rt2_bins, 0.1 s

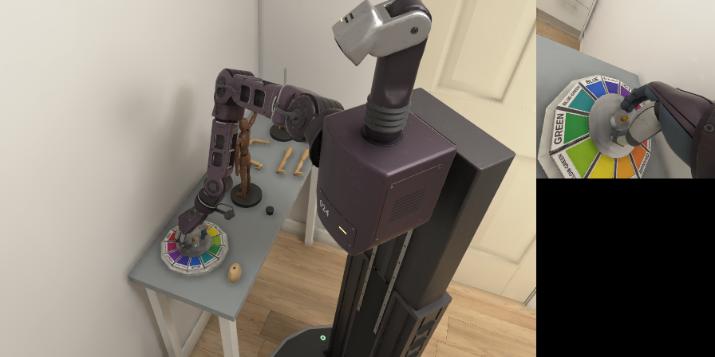R 299 -387 39, 0 -4 -100, 100 5 0, 43, tips 12 12 104, 20 67 105, 5 67 106, -8 34 53, -18 33 47. Base. Camera 479 413 1042, -34 -64 -69, -89 46 0

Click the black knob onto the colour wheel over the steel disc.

0 128 128 128 128 128 128 120 128 128 128 128 128 128 128 128 128 128 128 129 128 128 129 128 128 128
